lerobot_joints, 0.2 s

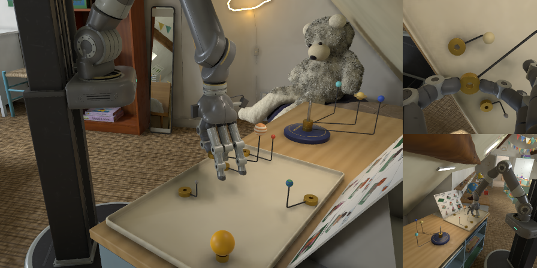R joints 27 29 -22 119 8 40 0, 384 -341 787, 0 -2 -100, 31 -95 2, 26, tips 0 -26 157, 30 95 176, 0 24 159, -30 96 176. Torso joints 657. Base. Camera 238 -1188 1207, 12 92 -38, 99 -13 0
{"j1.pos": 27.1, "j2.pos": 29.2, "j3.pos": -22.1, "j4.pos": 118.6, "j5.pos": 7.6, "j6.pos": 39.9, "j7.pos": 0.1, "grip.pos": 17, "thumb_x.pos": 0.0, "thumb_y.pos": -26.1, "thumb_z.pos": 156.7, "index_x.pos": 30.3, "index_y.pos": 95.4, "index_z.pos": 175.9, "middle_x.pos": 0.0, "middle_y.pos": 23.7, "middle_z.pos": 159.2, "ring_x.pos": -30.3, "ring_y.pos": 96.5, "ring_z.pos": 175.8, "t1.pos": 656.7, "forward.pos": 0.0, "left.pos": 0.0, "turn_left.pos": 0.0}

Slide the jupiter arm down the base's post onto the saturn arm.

{"j1.pos": 25.8, "j2.pos": 27.7, "j3.pos": -21.8, "j4.pos": 117.7, "j5.pos": 4.3, "j6.pos": 42.5, "j7.pos": -2.3, "grip.pos": 8, "thumb_x.pos": 0.0, "thumb_y.pos": -14.7, "thumb_z.pos": 151.9, "index_x.pos": 30.3, "index_y.pos": 95.2, "index_z.pos": 175.4, "middle_x.pos": 0.0, "middle_y.pos": 3.8, "middle_z.pos": 149.2, "ring_x.pos": -30.3, "ring_y.pos": 95.6, "ring_z.pos": 176.2, "t1.pos": 656.8, "forward.pos": 0.1, "left.pos": 0.0, "turn_left.pos": 0.0}
